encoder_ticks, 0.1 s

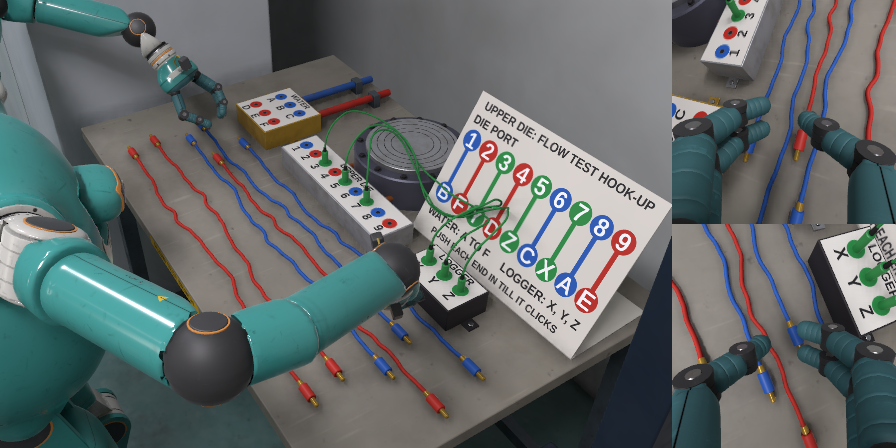R joints 70 95 -72 99 125 -49 24, 489 -362 973, 32 46 -83, 93 -33 18, 21, tips 0 -20 145, 12 19 146, -12 19 146. L joints 68 94 -71 108 132 -37 15, 481 285 982, 36 -61 -70, -93 -24 -27, 23, tips 0 20 145, 12 -19 147, -12 -19 147. Torso joints 479. Base. Camera -18 -1030 1830, 40 65 -64, 85 -53 0
2849,3129,1230,3172,3465,1490,2319,21,0,-20,145,12,19,146,-12,19,146,2816,3121,1245,3272,3545,1626,2222,23,0,20,145,12,-19,147,-12,-19,147,479,0,0,2048

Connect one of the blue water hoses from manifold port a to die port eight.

2910,3097,1218,3146,3350,1331,2333,21,0,-20,145,12,19,146,-12,19,146,2895,3101,1220,3201,3413,1411,2279,23,0,21,146,12,-19,146,-12,-20,147,479,0,0,2048
